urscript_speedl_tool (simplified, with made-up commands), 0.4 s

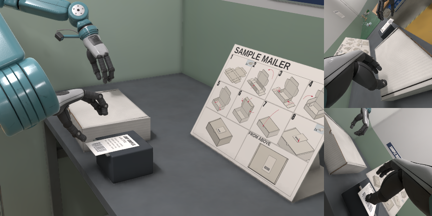R -173 406 958, 53 81 25, 48 -53 70, 68, tips 15 5 124, 21 88 126, 4 89 125. L -194 396 1324, 14 99 4, -62 5 78, 31, tips 15 -24 125, 21 -70 126, 4 -70 126. Base. Camera 533, 0 36 93, 100 0 0

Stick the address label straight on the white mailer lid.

right: speedl(in_tool([-0.020, -0.099, -0.048, -0.39, 0.02, 0.57]), a=5)
right: rq_move(73)
right: set_thumb([0.000, 0.000, 0.000])
right: set_index([0.000, 0.000, 0.000])
right: set_middle([0.000, 0.000, 0.000])
left: speedl(in_tool([0.000, 0.000, 0.000, 0.00, 0.00, 0.01]), a=5)
left: rq_move(172)
left: set_thumb([0.000, 0.000, 0.000])
left: set_index([0.000, 0.000, 0.000])
left: set_middle([0.000, 0.000, 0.000])
set_base([0.000, 0.000, 0.000])
